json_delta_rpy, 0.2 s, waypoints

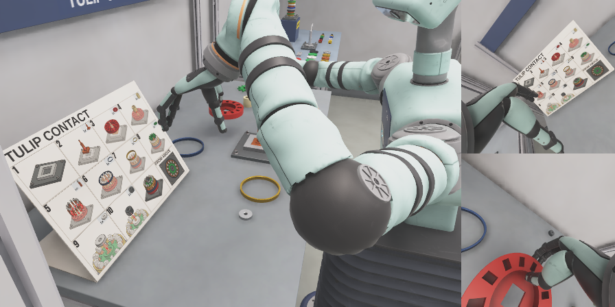R 633 -287 103, -11 4 -99, 93 -36 -12, 21, tips 13 23 104, 20 56 105, 6 56 105. L 467 280 304, 0 0 -100, -99 -14 0, 81, tips 13 10 103, 18 -89 104, 3 -89 105. Base. Camera 249 766 563, 25 -82 -51, -95 -30 1

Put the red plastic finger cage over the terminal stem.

{"right": {"position": {"x": -0.7, "y": -0.8, "z": 1.0}, "rotation": {"roll": 0.2, "pitch": 0.1, "yaw": 0.0}, "grip": 0.08, "thumb": {"thumb_x": 4.0, "thumb_y": 29.9, "thumb_z": -13.1}, "index": {"index_x": -2.3, "index_y": -14.5, "index_z": -5.1}, "middle": {"middle_x": -0.9, "middle_y": -13.9, "middle_z": -6.2}}, "left": {"position": {"x": -0.9, "y": -1.0, "z": 0.6}, "rotation": {"roll": 0.2, "pitch": -0.1, "yaw": 0.0}}, "base": {"forward": -9.2, "left": 43.2, "turn_left": 0.0}}
